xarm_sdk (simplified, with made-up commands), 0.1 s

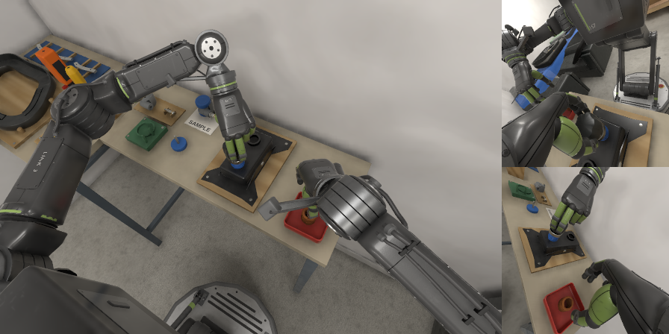R 440 -118 149, 1 0 -100, 82 57 1, 62, tips 15 8 124, 24 85 126, 7 85 125, -10 40 66, -21 39 59. L 480 94 140, -1 0 -100, 64 76 0, 47, tips 16 -15 124, 25 -77 125, 6 -78 126, -10 -43 56, -22 -42 51. Base. Camera 200 -170 664, 41 32 -85, 50 -86 -8
right.set_servo_cartesian([439.7, -117.9, 148.6, 179.4, 0.2, 124.5])
right.set_gripper_position(547)
right.move_thumb(15.1, 8.3, 124.1)
right.move_index(23.6, 85.2, 125.6)
right.move_middle(6.6, 84.9, 125.1)
right.move_ring(-10.0, 39.9, 65.6)
right.move_little(-21.5, 39.0, 59.4)
left.set_servo_cartesian([479.7, 94.0, 140.3, -179.8, -0.4, 139.8])
left.set_gripper_position(415)
left.move_thumb(15.9, -15.2, 124.5)
left.move_index(24.5, -76.8, 125.4)
left.move_middle(5.8, -77.5, 125.7)
left.move_ring(-9.7, -43.4, 55.7)
left.move_little(-22.1, -41.8, 50.8)
base.move(0.0, 0.0, 0.0)

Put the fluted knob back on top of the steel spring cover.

right.set_servo_cartesian([439.8, -118.3, 148.5, 179.4, 0.2, 124.5])
right.set_gripper_position(549)
right.move_thumb(15.1, 7.4, 124.4)
right.move_index(23.5, 85.7, 125.7)
right.move_middle(6.0, 85.7, 125.4)
right.move_ring(-10.0, 39.8, 65.6)
right.move_little(-21.3, 39.0, 59.5)
left.set_servo_cartesian([480.5, 92.7, 142.9, -179.8, -0.4, 149.7])
left.set_gripper_position(499)
left.move_thumb(15.4, -8.7, 124.5)
left.move_index(24.0, -83.9, 125.4)
left.move_middle(5.8, -83.9, 125.7)
left.move_ring(-9.8, -42.5, 57.6)
left.move_little(-21.4, -40.8, 52.9)
base.move(0.1, 0.0, 0.0)
